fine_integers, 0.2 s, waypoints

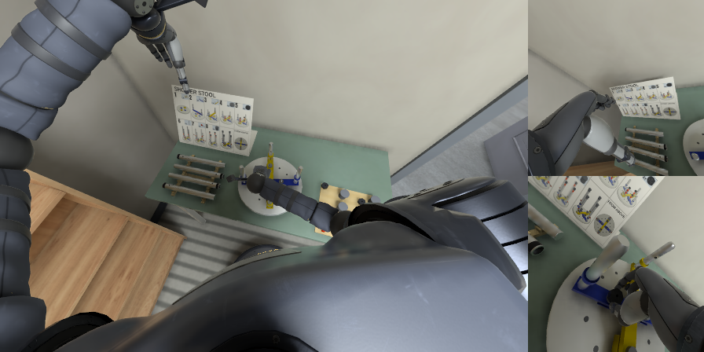R 469 -122 71, 0 0 -100, 89 -46 0, 9, tips 13 36 122, 15 76 124, 7 45 63, -10 42 56, -22 42 51. L 603 25 539, 0 0 -100, -100 0 0, 96, tips 15 12 123, 21 -106 124, 4 -106 125, -13 -107 122, -28 -104 102. Base. Head -20 62. Camera 111 -21 820, 44 -16 -88, -34 -94 0
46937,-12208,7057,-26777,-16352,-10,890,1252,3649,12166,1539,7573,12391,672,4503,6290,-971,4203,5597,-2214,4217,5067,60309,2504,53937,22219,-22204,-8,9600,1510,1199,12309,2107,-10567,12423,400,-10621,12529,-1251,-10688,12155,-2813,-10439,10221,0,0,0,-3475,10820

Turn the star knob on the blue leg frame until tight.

47068,-12464,7254,-27127,-15764,-9,0,2393,8095,8922,2704,1480,8777,674,4505,6280,-980,4218,5589,-2183,4220,5054,60295,2428,53943,22222,-22207,-9,9600,1510,1198,12309,2107,-10567,12423,400,-10621,12529,-1251,-10688,12155,-2813,-10439,10221,3,0,0,-3451,10812
